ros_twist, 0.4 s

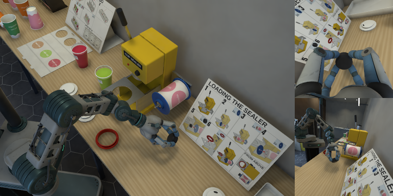R 656 178 115, 81 -3 -59, -57 -29 -77, 43, tips 0 -31 156, 31 0 156, 0 31 157, -31 0 157. Base. Camera 624 -417 1150, -8 61 -79, 99 14 1

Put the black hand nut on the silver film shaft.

twist: {linear: {x: -0.079, y: 0.020, z: 0.018}, angular: {x: -0.22, y: -0.26, z: 0.65}}
gripper: {position: 0.029}
thumb: {thumb_x: 0.000, thumb_y: 0.000, thumb_z: 0.000}
index: {index_x: 0.000, index_y: 0.000, index_z: 0.000}
middle: {middle_x: 0.000, middle_y: 0.000, middle_z: 0.000}
ring: {ring_x: 0.000, ring_y: 0.000, ring_z: 0.000}
cmd_vel: {linear: {x: 0.000, y: 0.000}, angular: {z: 0.000}}
